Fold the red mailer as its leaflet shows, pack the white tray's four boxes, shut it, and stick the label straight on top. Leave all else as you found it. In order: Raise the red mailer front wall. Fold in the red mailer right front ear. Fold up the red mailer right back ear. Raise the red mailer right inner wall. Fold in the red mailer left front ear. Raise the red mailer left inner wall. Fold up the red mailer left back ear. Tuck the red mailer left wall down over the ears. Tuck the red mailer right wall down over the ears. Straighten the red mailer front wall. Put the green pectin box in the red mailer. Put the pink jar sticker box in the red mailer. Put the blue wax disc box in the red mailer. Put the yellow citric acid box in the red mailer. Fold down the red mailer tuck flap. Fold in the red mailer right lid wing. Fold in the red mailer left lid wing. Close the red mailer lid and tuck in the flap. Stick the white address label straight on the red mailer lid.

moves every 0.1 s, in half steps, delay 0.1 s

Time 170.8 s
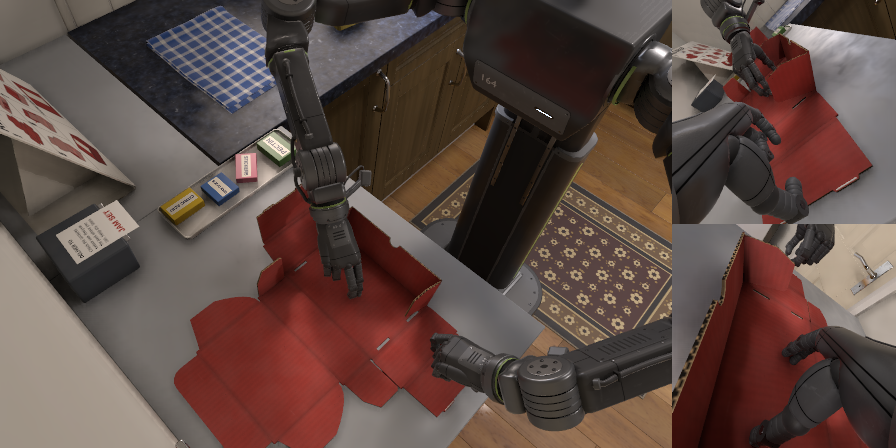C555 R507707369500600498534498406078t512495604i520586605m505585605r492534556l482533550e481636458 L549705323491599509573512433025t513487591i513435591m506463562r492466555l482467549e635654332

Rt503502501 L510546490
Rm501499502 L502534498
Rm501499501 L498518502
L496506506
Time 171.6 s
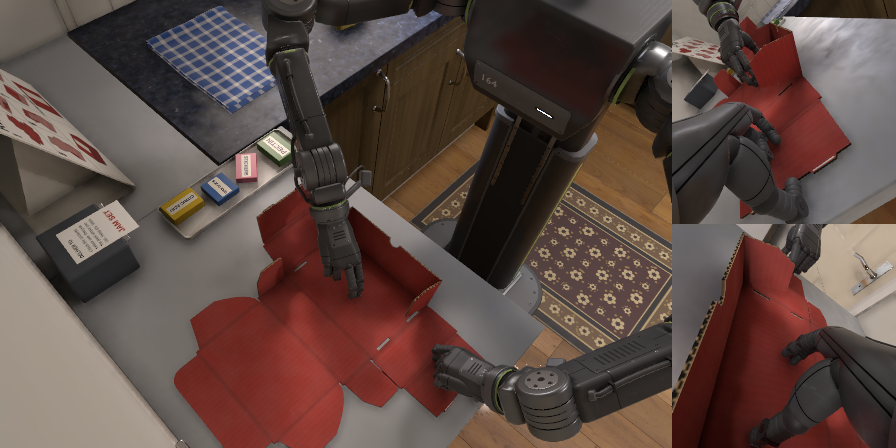C555 R507707369500600498534498406078t512494604i520586605m505584605r492534556l482533550e481636458 L550711323491599508573512433026t513488591i513435591m506463562r492466555l482467549e634656332

hold
Rm501502502 L494498506t501499500
L494494506
Rm502502502 L494488506t501498499
Rm502503501 L494484506t501497499
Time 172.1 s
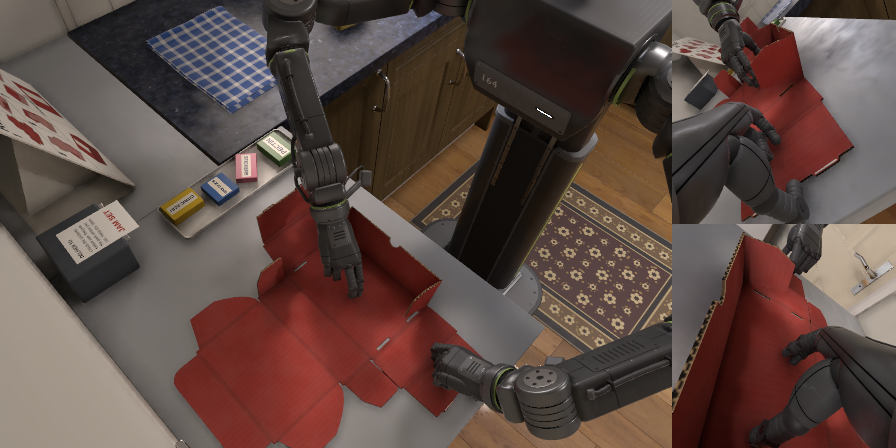C555 R507707369500600498535498406078t512495604i520586605m505584605r492534556l482533550e480636458 L549710324491599508573512433028t513489592i513435591m506463562r492466555l482467549e634656332

L494482508t500496498
Rt504502500 L494482508t501496498
Rm501504501 L492482510t501495498
L492484510
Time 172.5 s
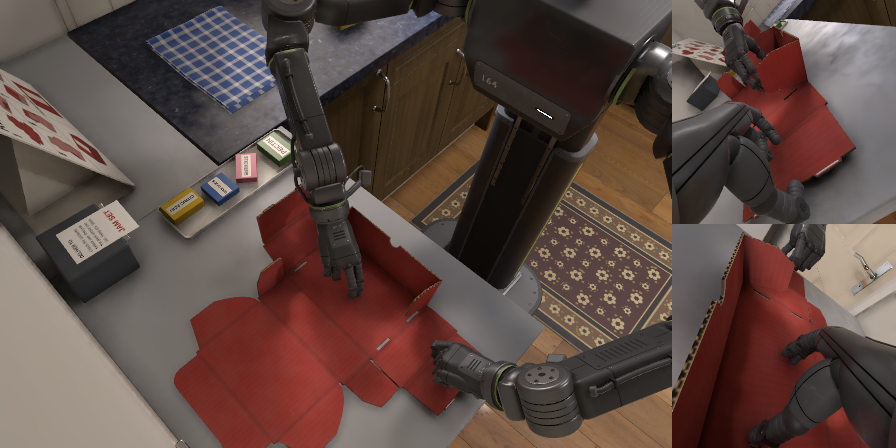C555 R507707369500600498534498406078t513494604i520586605m506584605r492534556l482533550e480636458 L549708324491599508573512433028t513490591i513435591m506463562r492466555l482467549e634656332

Rt504502501 L490486512t501494497
Rm501505501 L490486512
L490486514t501494497
Rm501506501 L488488516t501494497
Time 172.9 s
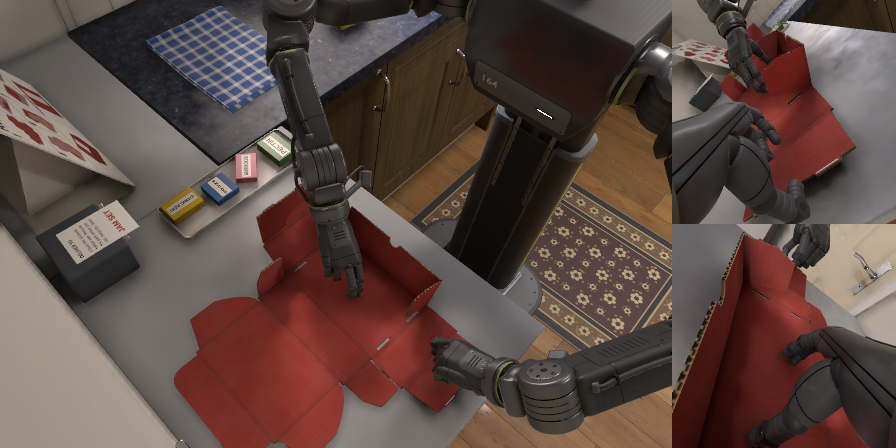C555 R507707369500600497534498406078t513494604i520586605m505583605r492534556l482533550e480636458 L549705324491599508573512433027t514489591i513435591m506463562r492466555l482467549e634654332

L488488516t501494497
Rm502507500 L486490518
Rm502508500 L486490518t502493496
L484492520
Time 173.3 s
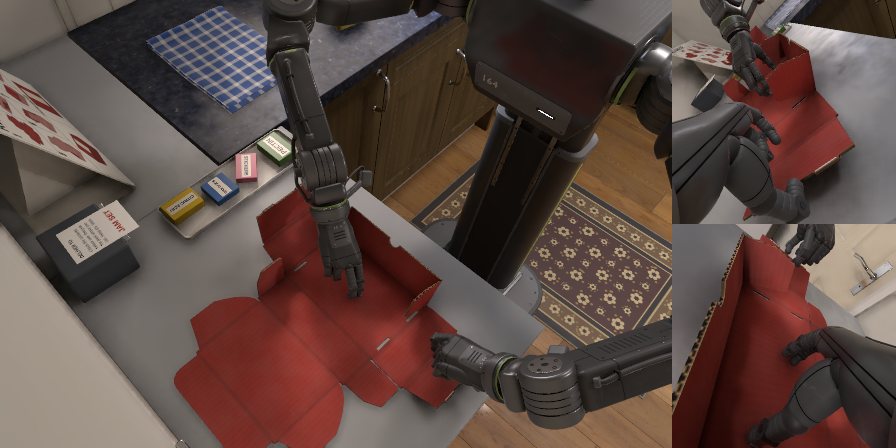C555 R507707369500600497534498406078t513494604i520586605m505583605r492534556l482533550e480636458 L548702325491599508573512433027t514488590i513435591m506463562r492466555l482467549e634654332

Rm502509500
Rm502510500
L490506514
Rm502511500
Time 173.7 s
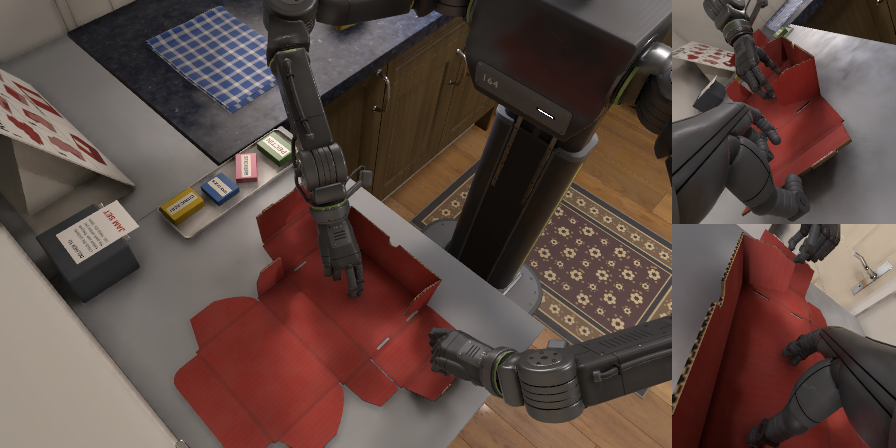C555 R507707369500600498534498406078t513494604i520586605m505583605r492534556l482533550e480636458 L547700325491599508573512433023t515485589i513435591m506463562r492466555l482467549e634653332

Lt502498499
Rm502511500
Rm502511500
Rm502512500 Lt503499500
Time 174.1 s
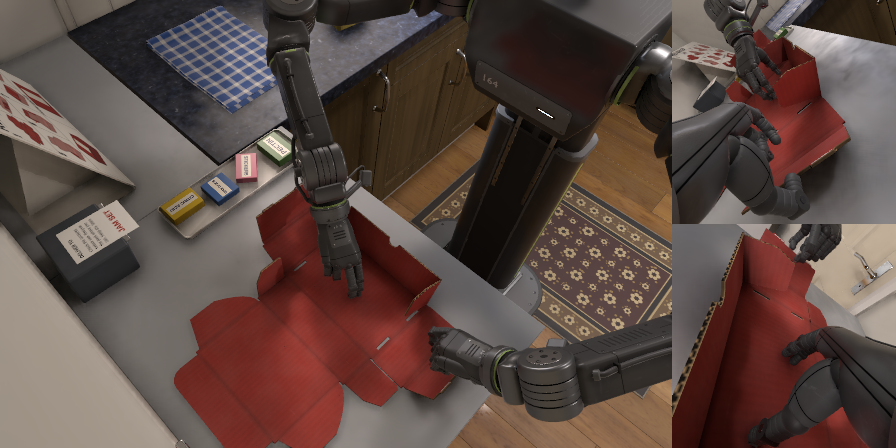C555 R507707369500600498534498406078t513494604i520586605m505584605r492534556l482533550e480636458 L547700326491599508573512433023t515485589i513435591m506463562r492466555l482467549e634653332

Lt503499500
L490504514506500506500t503499500
Rt503502500 L488492518514500514500t502499500i500501500
L484484524522500522500t499500500i501506500
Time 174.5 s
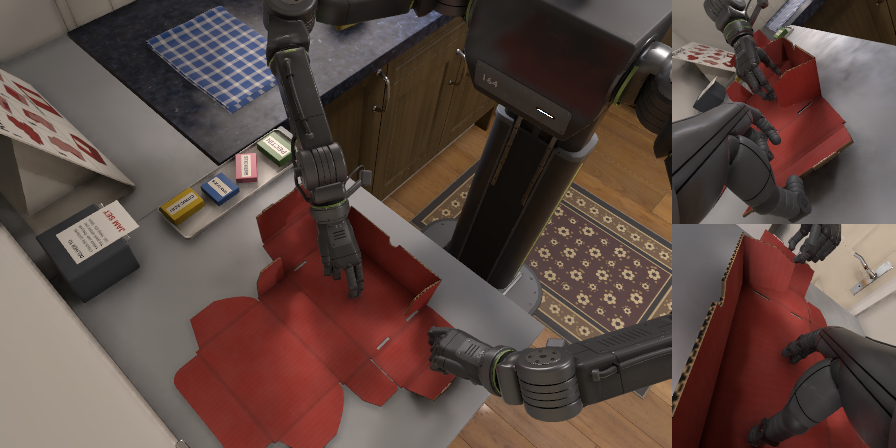C555 R507707369500600497534498406078t513495604i520586605m506586606r492534556l482533550e480636458 L547700326491599508573512433025t515487590i513435591m506463562r492466555l482467549e634653332

L479480528527500527500t498500500i501511500e510518506
L473488529524500524500i502512500
L467502531518500518500t500498500i500505500
Rm500502499 L467516531504500504500t501493499i500501498m500500499r500500499
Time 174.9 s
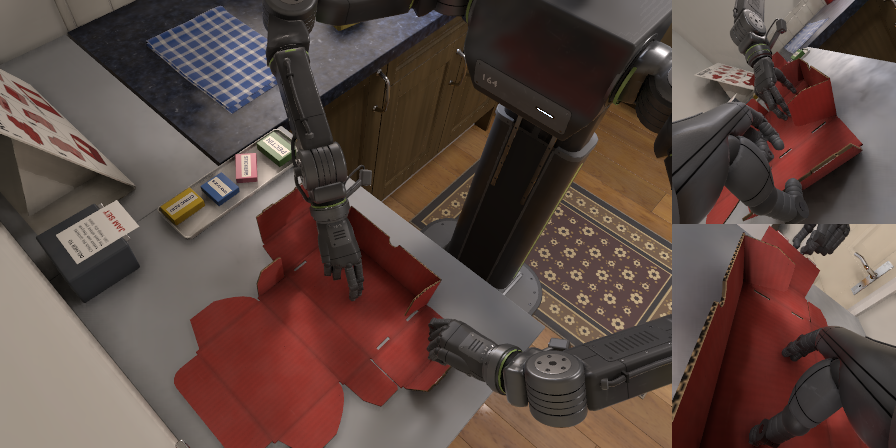C555 R507707369500600498534499406081t512495604i520586605m506593605r492534556l482533550e481636457 L544695330477595521570531436020t513487590i515446592m506463562r492466555l482467549e635656332

Rt504502500m501500500 L471526527492500488500t501489499i501504497m500500497r500500498l500500498
R500518502m500498500 L486530516480500476500t502488498i502510495r500500497l501500498
R500518502502500500500m500496501 L504522500475500469500t501494501m500500497
Rm499495501 L516508490477500474500t501493499i501507498m500500497r500500498l501499498
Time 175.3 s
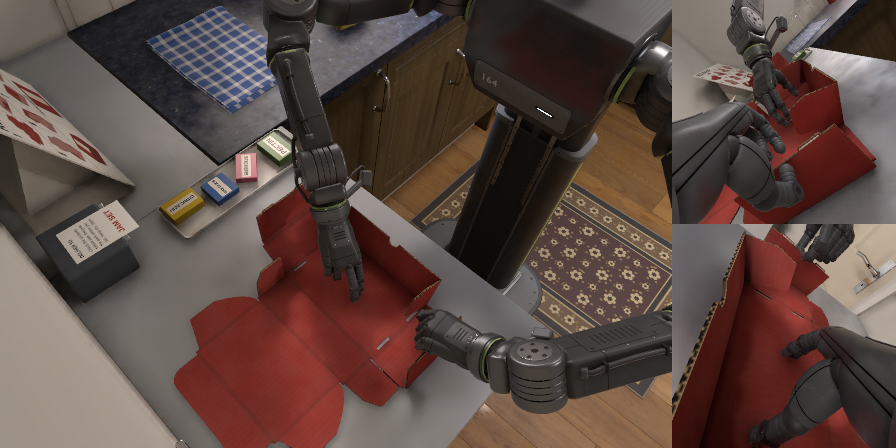C555 R507708369500600499535499406081t513494603i520586605m507593604r492534556l482533550e481636457 L540699333484597516572523434003t514474587i516453588m506463560r492466553l482467548e632654332

Ri500500501m499494502 L516500490482500482500t501494499i501505500r500500498
Rm498493502 Lt501493498i500505500m500500497r500500498l500500498
Rm498491502 Lt501493498i500506499r500500498l500500498
Rm498490502 Lt501492497i501506498m500500498r500500498
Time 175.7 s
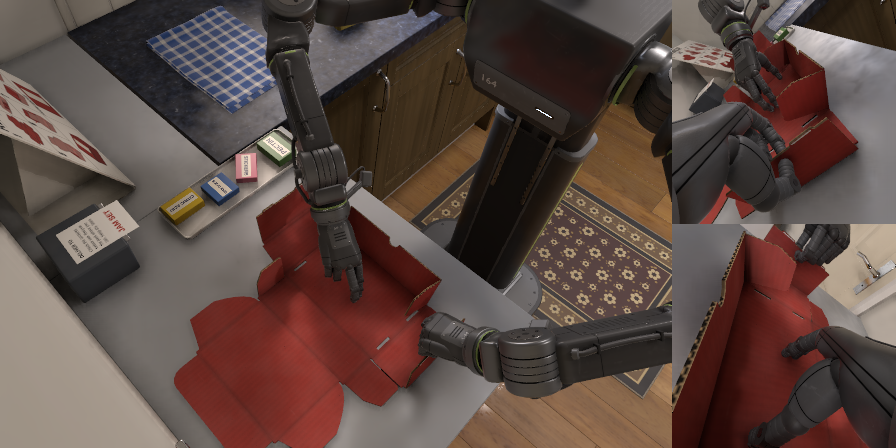C555 R507708369500600499535499406081t513493603i520585606m506593604r492534556l482533550e481636457 L543699331493600507574509433000t514470588i517457588m506463556r492466551l483466546e631652331

Rm498489502 L500500502t501494498i501505499m500500498r500500498l500500498
Ri501501500m498488503 Lt501491496i501507497r500499498l500499499
Rm498487503 Lt501490495i501507496m500499498l500499499
Rm498486502 Lt502488494i501509495
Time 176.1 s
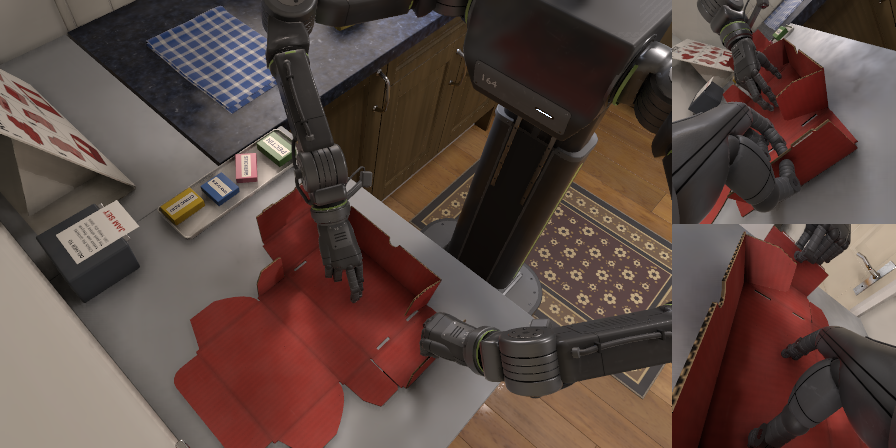C555 R508708369500600498535499406081t513492603i520585606m506592604r492534556l482533550e481636457 L543699331494600506574509433000t514470590i517458589m506463554r492466548l482466544e631652331

Ri501502499m498485502 Lr499499499l500499499
Rm498483502
Rm498483502
Rm498482502
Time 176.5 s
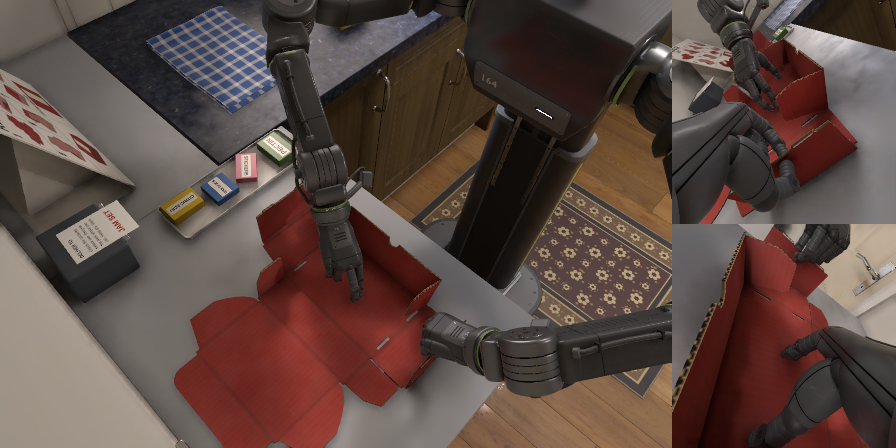C555 R508708368500600498535498406081t513492603i520583606m505590604r492534556l482533550e481636457 L543699331494600506574509433000t514470590i517458590m506462553r491465547l482465543e632652331

Ri501504498m499482502
Ri501504498m499481502 L498496504498500498500
Ri501504498 L492482510496500496500
Ri501505497m499481502 L482464518490500490500
Ri501506496m499480501 L467448531486500486500e460460493
Ri501507496 L455440545482500482500
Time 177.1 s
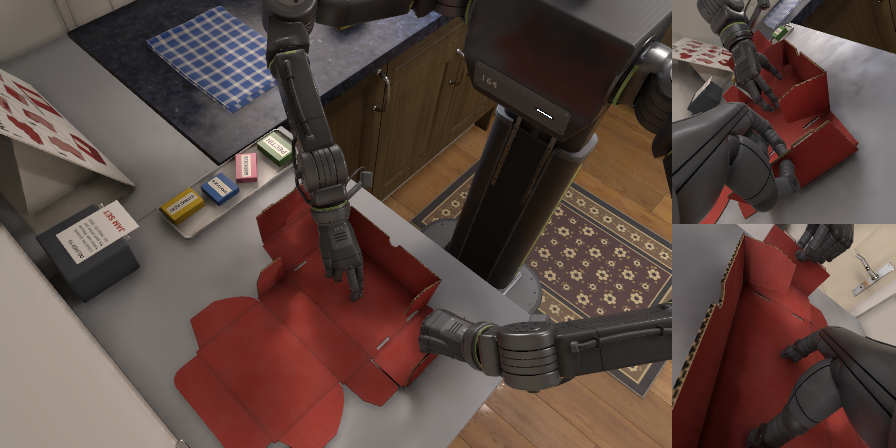C555 R508708368500600498535498406081t513492603i520584606m505589605r492534556l482533550e481636457 L542696333497600503574504433000t514470590i517458590m506462553r491465547l482465543e629649331

Rm499480501 L443442557482500482500
Ri500499501m499480501 L439452561484500482500
Ri499496503 L443470557488500486500
Rm500480502 L457484543492500492500t502491496i502508494r500499500
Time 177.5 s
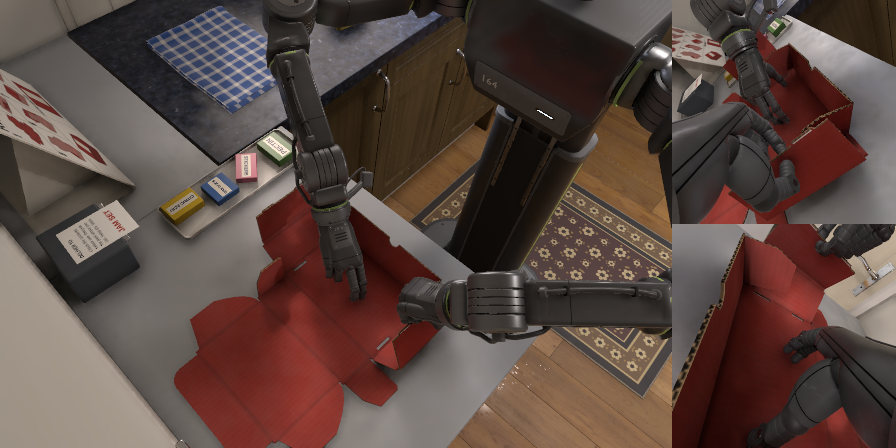C555 R508708368500600498535498406081t513492603i521589604m505587604r492534556l482533550e481636457 L533687341508599493574490433000t514470590i516457591m506462553r491465547l482465543e617642331

Rt502504501 L482494518t500497499i500503498r500499500
Rt502504501 L508498492t500501500i500500499r500501500
L529498473t500501500i500499500r500501500
L535494463502500502500t500502500i500499500e534496495
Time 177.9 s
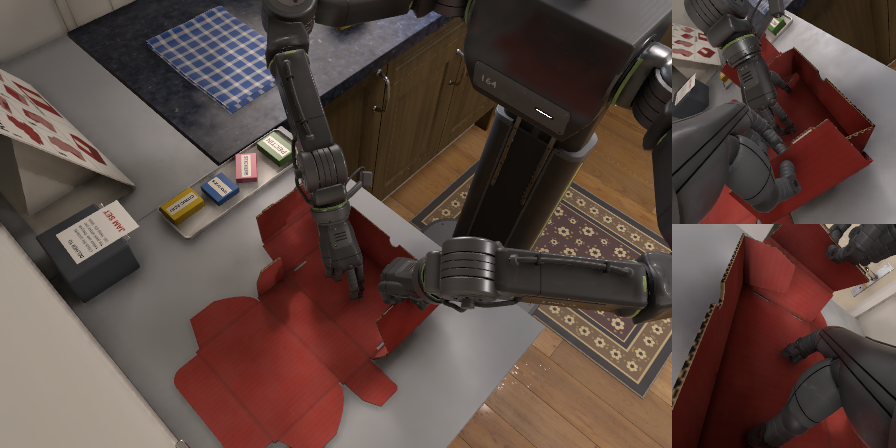C555 R508707368500600497535497406081t514492603i520586605m505586605r492534556l482533550e481636457 L530685344510599491573486434000t514471590i516457592m506462553r491464547l482465543e615641331

L519474462506494506500t500502500i500498500
Rt501505501 L497456460512488514500t500506500i499492500m500501502r500500501l500500501
Rt501504501 L477454446516482520500t500512500i499486500m500501505l500501503
L465470425518480522500t499515501i498483500m500502506r500501505l501503504
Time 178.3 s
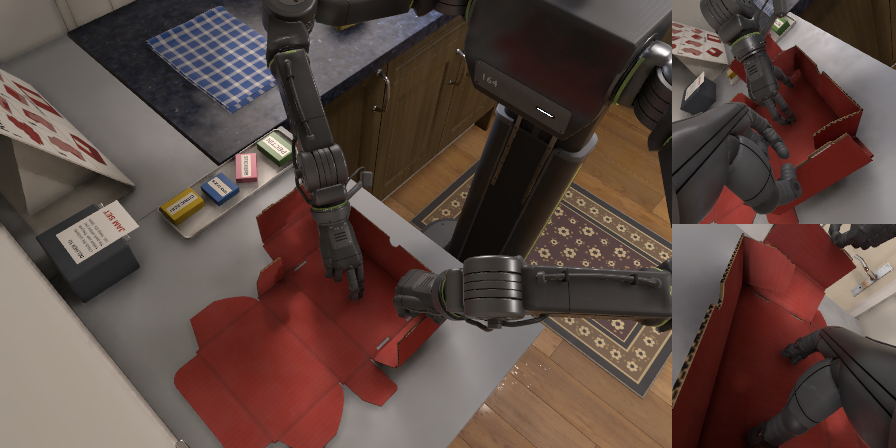C555 R508707368500600497535497406080t514493603i520586605m505586605r492534556l482533550e481636457 L534681337506600495577493436007t514477590i515451591m506463554r492465548l482465543e620640330

Rm500481501 L462498409514480518500t499511500i498486500m500501506r500501504l500501503
L462518409510482514500t500503500m499500505
L469526425506486510500r500500502l500500501
L479522448502490506500l500500501
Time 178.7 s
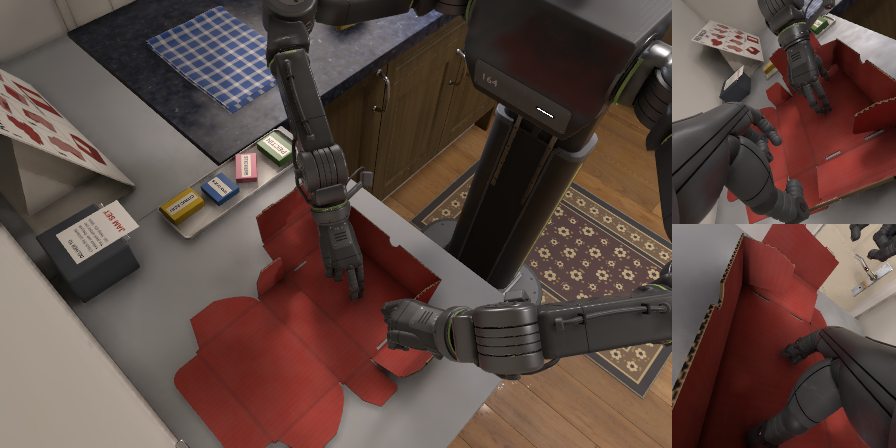C555 R508707368500600497535497406080t514493603i520586605m505585605r492534556l482533550e481636457 L527680322495600504583506445026t513488591i513435592m505464561r492466552l481466547e615643331

Rm500482501 L489512474500494504500t500499500r500500502l500500501
L494506490r500500502l500500501
Ll501500501
Rt500504500 Lr500500502l501500501
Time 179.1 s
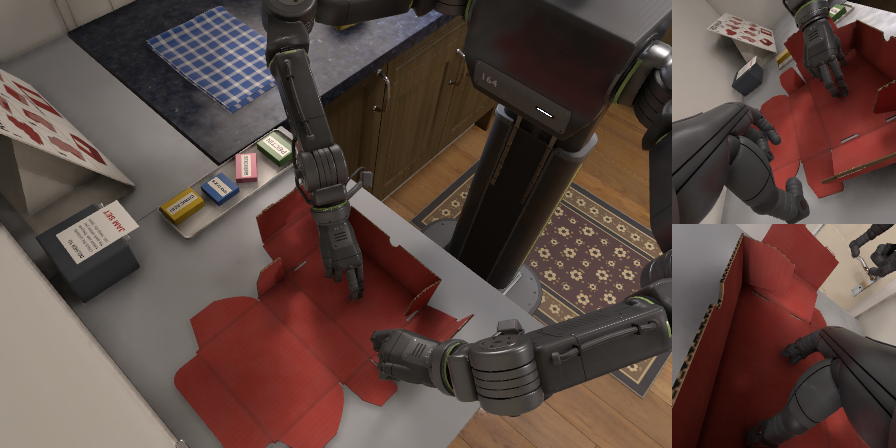C555 R508707368500600497535497406080t514493603i520586605m505585605r492534556l482533550e481636457 L525682317493600505585509448026t513487591i513434591m505464562r492466554l481467548e613644332

Lr500500501l500500501
Ll500500501
Rm500482501 L498506502
Rt500504501 L494518502
L490542500502500502500e488514504
L484568500l500501501
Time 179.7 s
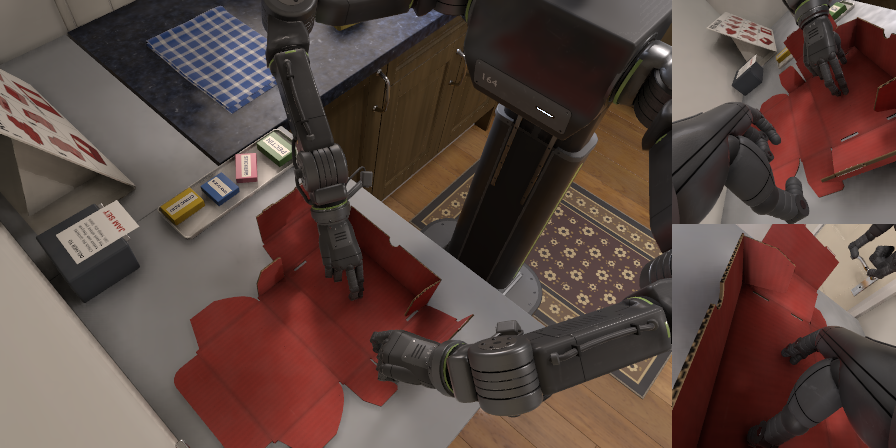C555 R508707368500600497535497406079t514494603i520586605m505585605r492534556l482533550e481636457 L525684317493600505585509448025t513487591i513434591m505464562r492466555l482467549e612646332

Rt500504501m500483501 L480588498502500504500
L478598498502500504500
Rt500503500 L480594498
L486580500
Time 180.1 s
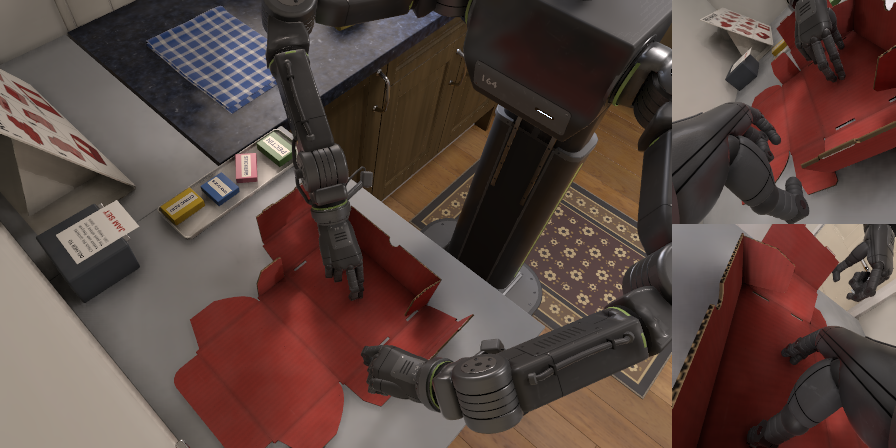C555 R508707368500600497535498406079t514494603i520586605m505585605r492534556l482533550e481636457 L522698316490599507585512448025t513487591i513434591m505464562r492466555l482468550e608653335

L492564502
Rt500503501m500483501 L496552502
Rt500504501 L498536502
L496520504
